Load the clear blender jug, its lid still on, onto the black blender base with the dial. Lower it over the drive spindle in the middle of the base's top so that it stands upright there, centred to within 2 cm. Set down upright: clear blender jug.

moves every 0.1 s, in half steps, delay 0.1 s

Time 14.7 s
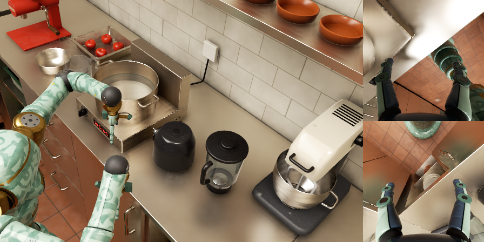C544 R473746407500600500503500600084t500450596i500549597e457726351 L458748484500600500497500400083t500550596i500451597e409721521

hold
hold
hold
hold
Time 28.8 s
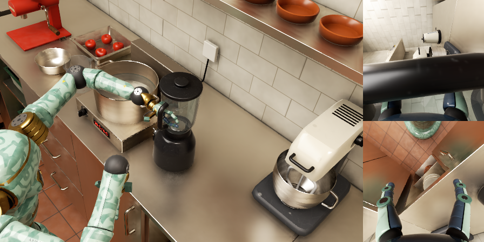C544 R473746407500600500503500600084t500450596i500549597e457725351 L514715467576507436500599512012t500512596i500489596e421714516

L489498502t500496500i500503500
L483496508t500491496i500512494
L476496515t500502501i500497502
L466498523t500494497i500509496
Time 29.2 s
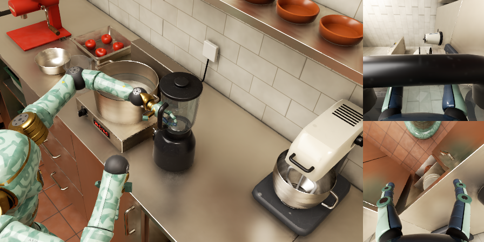C544 R473746407500600500503500600084t500450596i500549597e457725351 L511715469576505436499600508000t500505595i500496594e418715518

L457498529t500503502i500496503
L449498538
L442496541t500509502i500489502
L434490531500500500500t500514501i500485501
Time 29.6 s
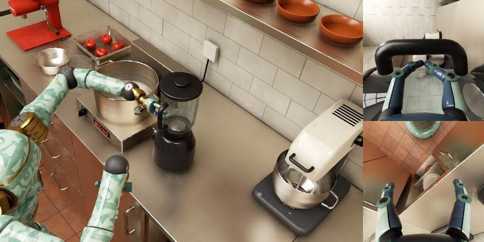C544 R473746407500600500503500600084t500450596i500549597e457725351 L502715477576505436500600508002t500507596i500494597e406719521

L432486520t500512500i500487500
L439484510
L447484504
L461486501
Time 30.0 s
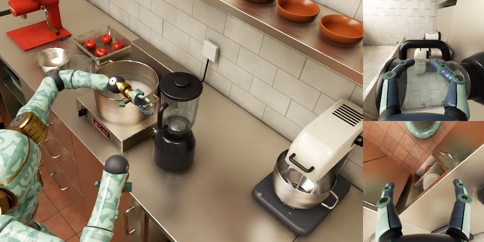C544 R473746407500600500503500600084t500450596i500549597e457725351 L489713481577505436499600508028t500520597i500481597e394725522

L474490500
L485494497
hold
L497498498
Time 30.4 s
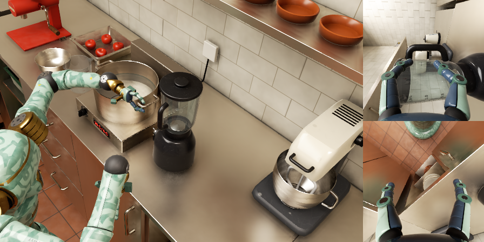C544 R473746407500600500503500600084t500450596i500549597e457725351 L484712482576505436499600508029t500520597i500480597e391726522

hold
hold
hold
hold
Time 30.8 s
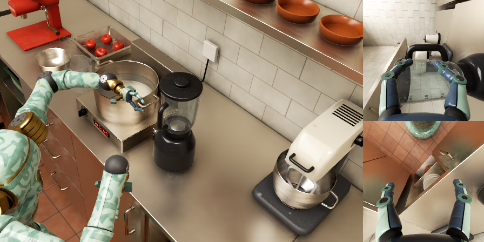C544 R473746407500600500503500600084t500450596i500549597e457725351 L484712482576505436499600508029t500520597i500480597e391726522

hold
hold
hold
hold
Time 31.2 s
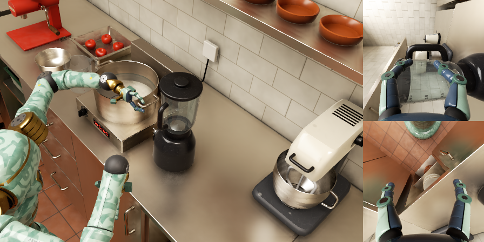C544 R473746407500600500503500600084t500450596i500549597e457725351 L484712482576505436499600508029t500520597i500480597e391726522

done
